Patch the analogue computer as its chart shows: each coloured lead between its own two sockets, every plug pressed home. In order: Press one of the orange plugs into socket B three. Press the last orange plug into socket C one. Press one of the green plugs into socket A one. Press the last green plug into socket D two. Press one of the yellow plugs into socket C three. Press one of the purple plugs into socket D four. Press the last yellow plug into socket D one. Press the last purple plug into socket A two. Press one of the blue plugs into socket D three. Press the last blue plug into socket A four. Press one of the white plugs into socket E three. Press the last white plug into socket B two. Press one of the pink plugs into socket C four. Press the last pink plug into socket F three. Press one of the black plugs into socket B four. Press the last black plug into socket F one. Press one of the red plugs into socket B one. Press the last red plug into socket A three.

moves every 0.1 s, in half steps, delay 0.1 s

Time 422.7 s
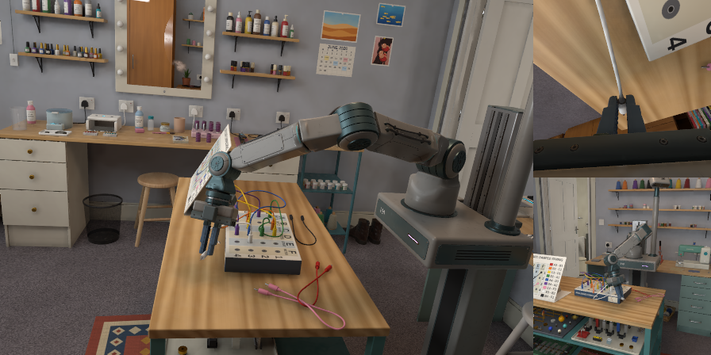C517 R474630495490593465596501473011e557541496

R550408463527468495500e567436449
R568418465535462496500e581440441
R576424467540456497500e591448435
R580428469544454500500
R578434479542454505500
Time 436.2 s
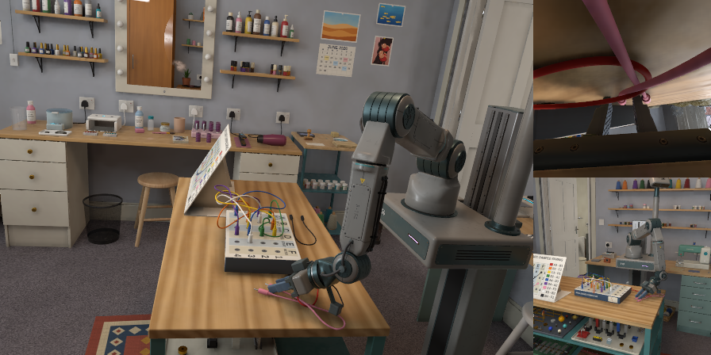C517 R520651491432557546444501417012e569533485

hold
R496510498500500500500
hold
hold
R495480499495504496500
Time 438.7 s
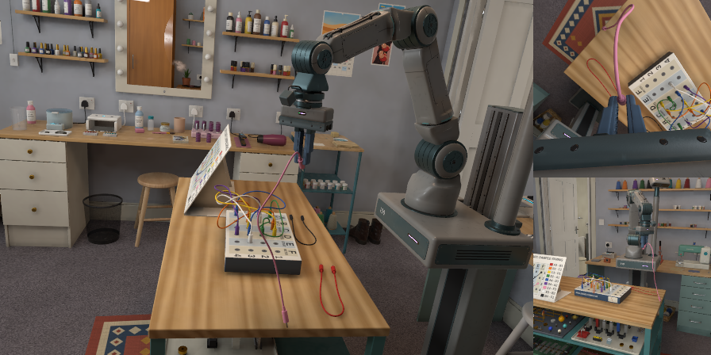C517 R527564483502600498421503561011e592482534

R513468474485562506500
R511470475484562509500
R510470478487562513500
R508470479489562513500
R508472479493562511500
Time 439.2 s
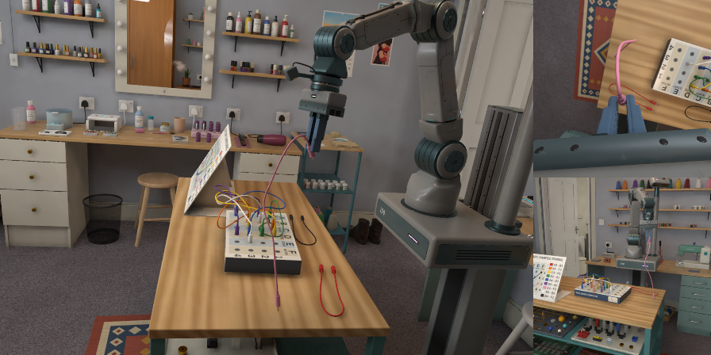C517 R531555477488599488467507594011e604477535

R501478481494562510500
R493486481498564508500
R487494482501566506500
R484500481504566502500
R484502481503564501500
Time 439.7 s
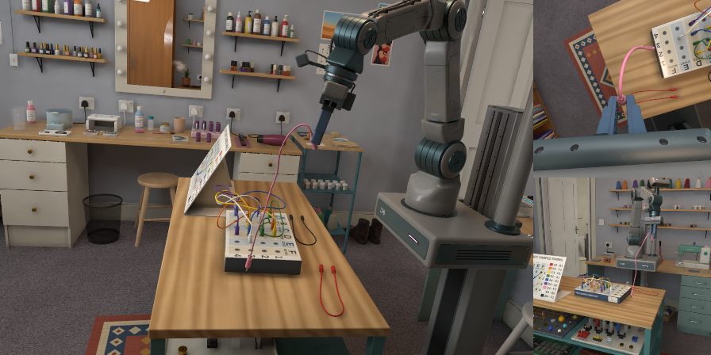C517 R530551472477597499525507597011e605477531

R484502481503564501500
R484504481503566501500
R484504481502566499500
R485502483503564498500
R487502482503564498500
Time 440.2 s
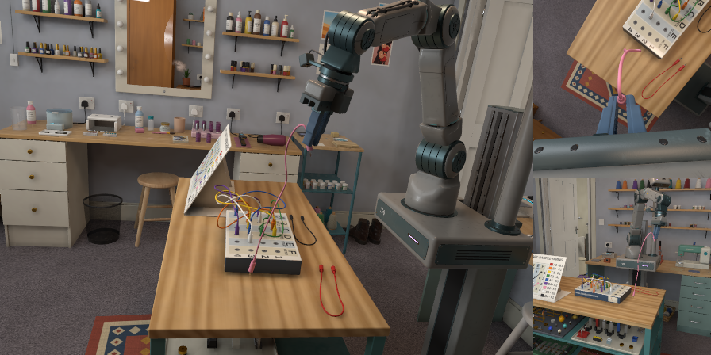C517 R527551467482597515576504565011e597483520

R487504482502564499500
R485506483501564497500
R483506487498564497500
R480508493496566498500
R477510497495564499500
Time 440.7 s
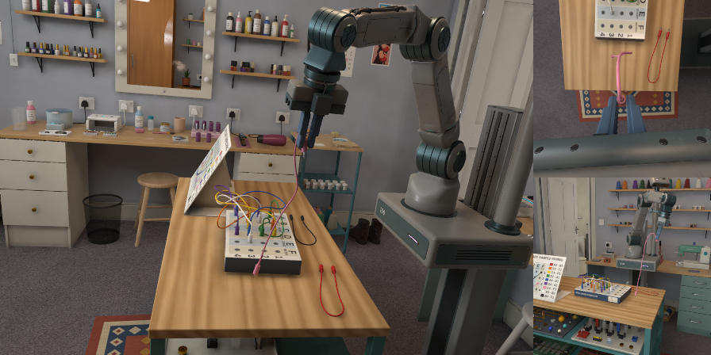C517 R523552464496597522599502510011e588492510

R476510498492564498500
R476510498492562498500
R476508498493556500500
R480508498496544500500
R486506499497530502500
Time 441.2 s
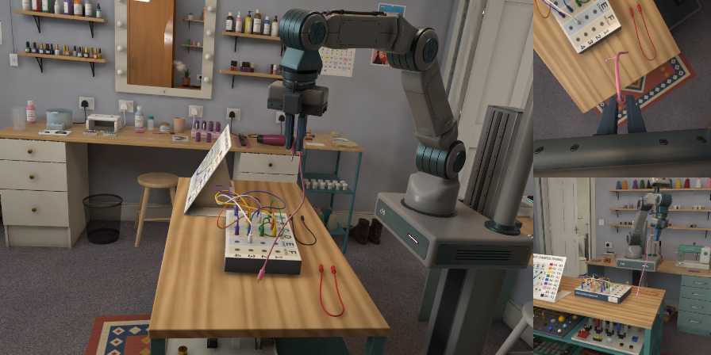C517 R518553463507599515591500458011e582497507

R492504498498514501500
hold
hold
R497504499500500500500
hold
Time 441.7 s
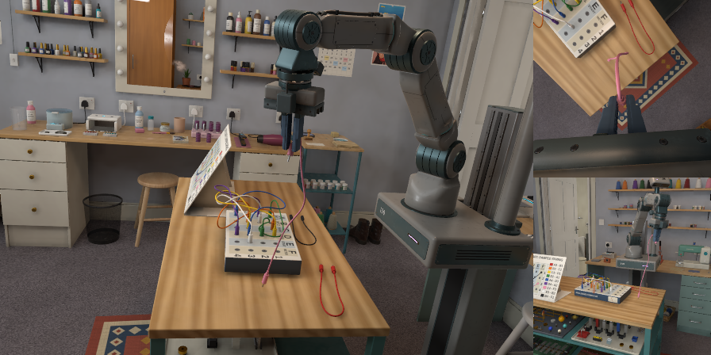C517 R517554463507599514588501452011e582497507

hold
hold
hold
R495500499
hold
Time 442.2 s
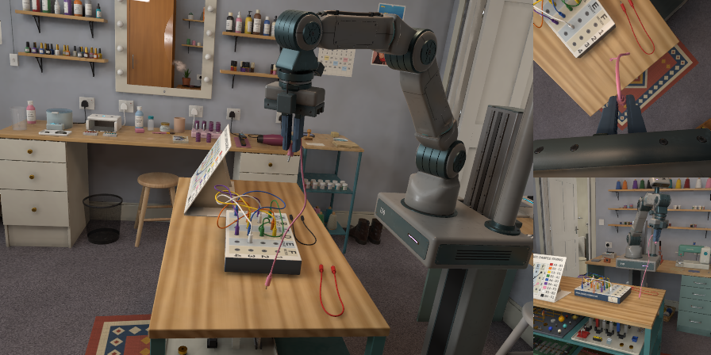C517 R517554463507599514588501452011e582497507

R495502499
hold
hold
hold
hold
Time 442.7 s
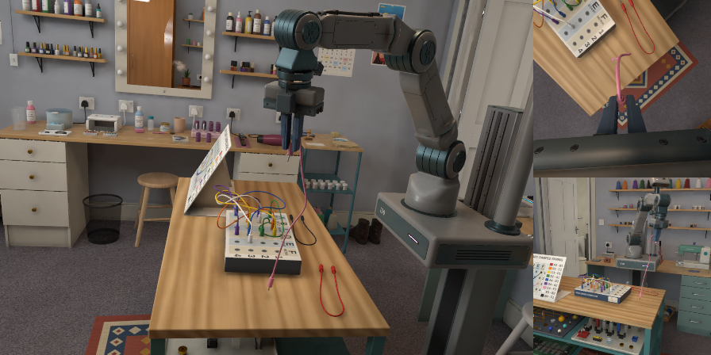C517 R517554463507599514588501452011e582498507

hold
hold
hold
hold
hold
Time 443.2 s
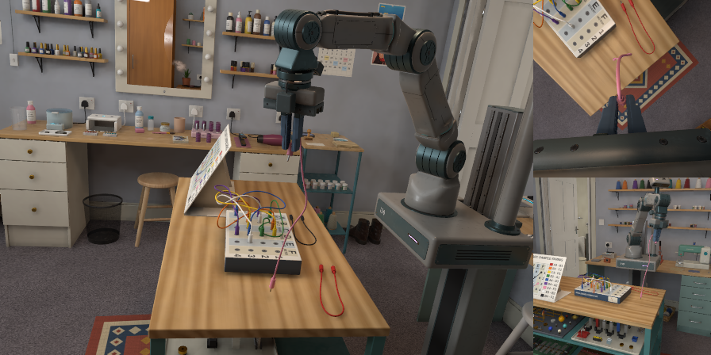C517 R517553463507599514588501452011e582498507

hold
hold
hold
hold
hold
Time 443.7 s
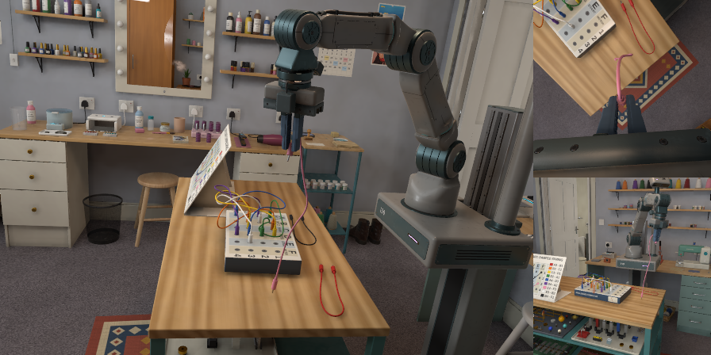C517 R517553463507599514588501452011e582498507

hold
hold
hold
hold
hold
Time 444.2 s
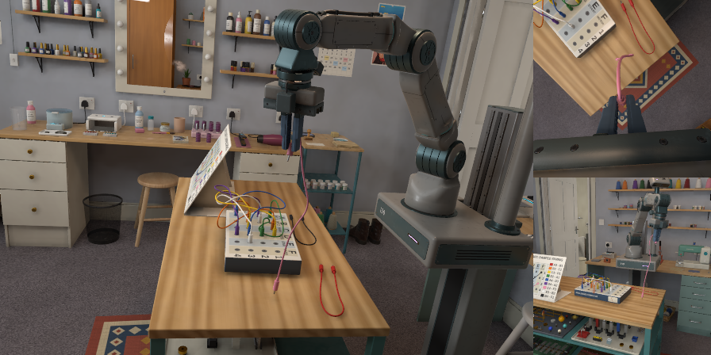C517 R517553463507599514588501452011e582498507

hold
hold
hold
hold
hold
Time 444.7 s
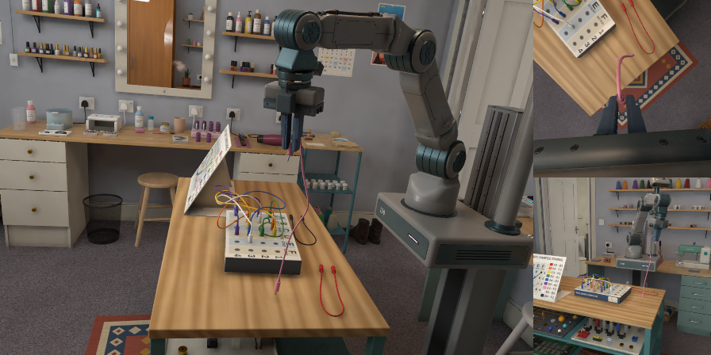C517 R517553463507599514588501452011e582498507

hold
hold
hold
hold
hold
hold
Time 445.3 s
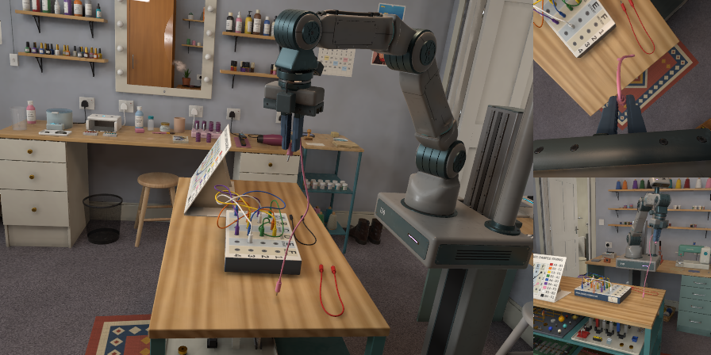C517 R517553463507599514588501452011e582498507

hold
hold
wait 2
R483510522502502499500
R467520547505504497500
R457528565504504495500
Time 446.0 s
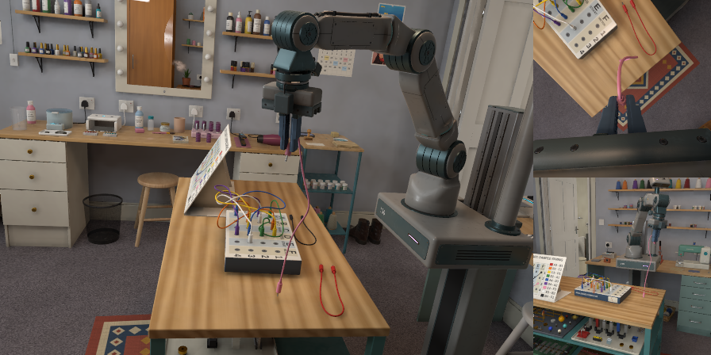C517 R514555468508598516587501451011e580498508

R453530570505504497500
R453534567507504496500
R453538567507504496500e479504524
R450544569509504495500e477508525
R448550570509506495500
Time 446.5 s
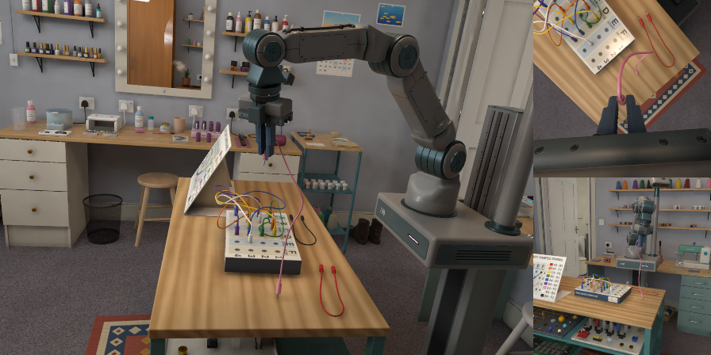C517 R503564487513597521585500448011e572502513

R446562569509506495500
R442574571510506494500
R443578573510506494500
R446582569510506494500
R448586565510506494500
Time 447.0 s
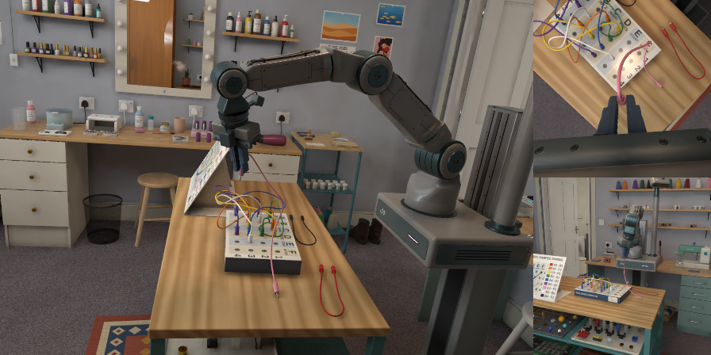C517 R489583506520594528582500443011e558516516

R451588563510506494500
R458584559510504494500
R468576552509504495500
R474574546507502496500
R475576545507502496500
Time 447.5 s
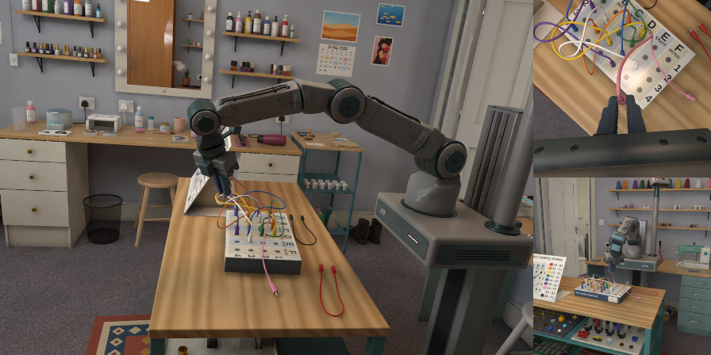C517 R480604521526590535580500440011e547535520

R479576543507502496500
R480574542507502496500
R484566535507502496500
R484554528504502495500
R488530514
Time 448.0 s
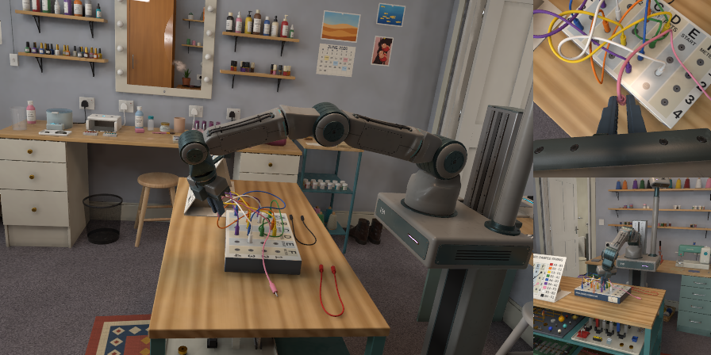C517 R477622532531587539578500438011e541551523

R491512505
hold
hold
hold
hold
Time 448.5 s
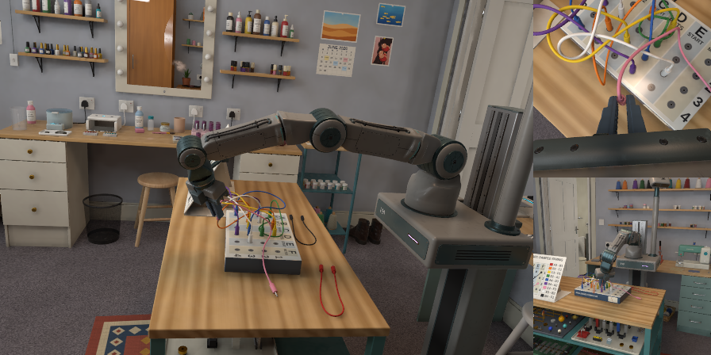C517 R477623533531587539578500438011e541553524

R494502497
hold
hold
hold
hold
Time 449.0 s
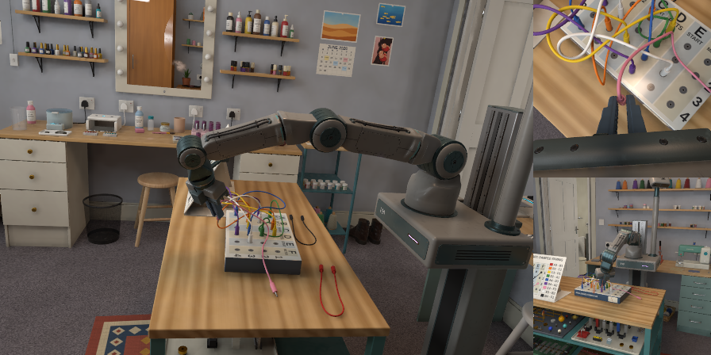C517 R477623532531587539578500438011e541552524

R503506517502502499500
R515510533503504498500
R519510540503506498500
R518510538503506498500
R517510541504506495500
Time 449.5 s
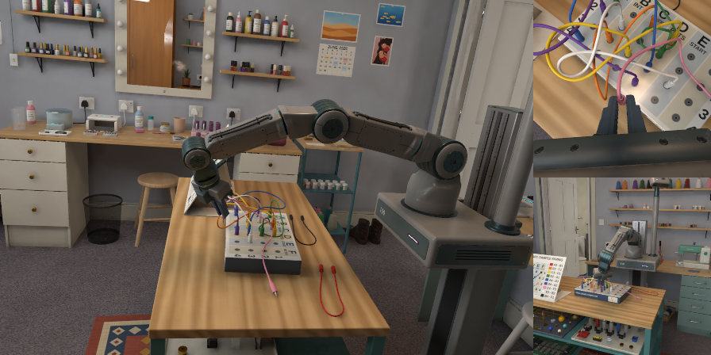C517 R482624540533585540576501435011e542545525

R518508543504506495500
R520510542502506496500e507456519
R520510537503506498500
R520510537505506497500
R515508533
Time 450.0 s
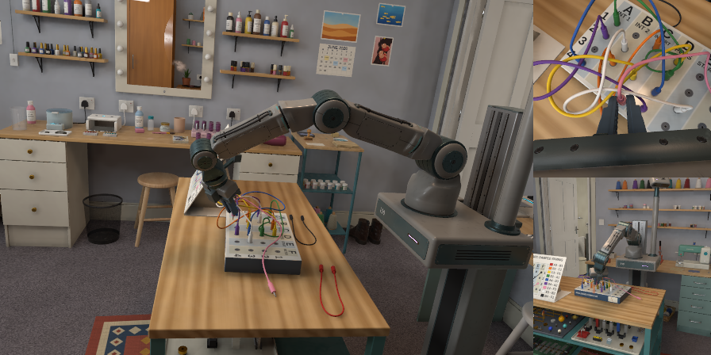C517 R488626551538583541572501431011e543540529

R508506521501502497500
hold
R496504500
hold
hold
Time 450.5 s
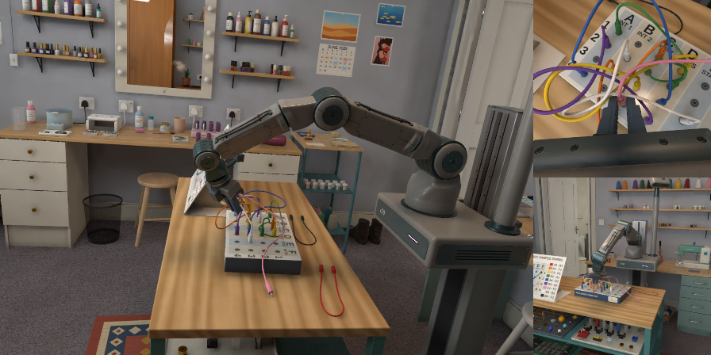C517 R489626554539582541572500430011e543539530

hold
hold
hold
hold
hold
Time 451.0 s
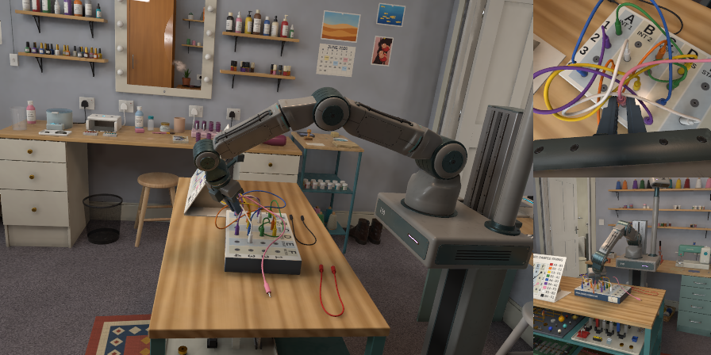C517 R489626554539582541572500430011e543539530

hold
hold
R497514499504500500500
R499524498
R499528498503500498500
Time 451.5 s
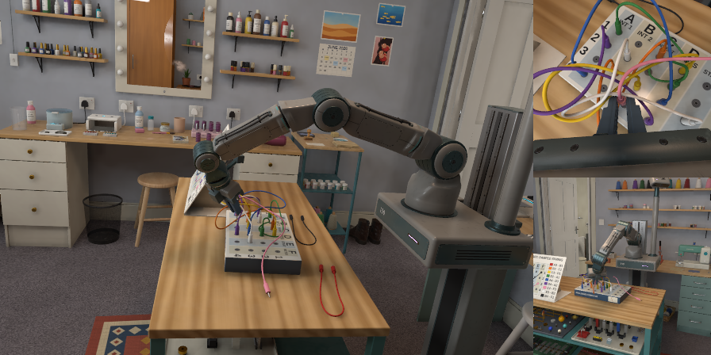C517 R490629553540581543572502430011e542541529

R497524499
R496520500
R495516499
R496514500
R496512500
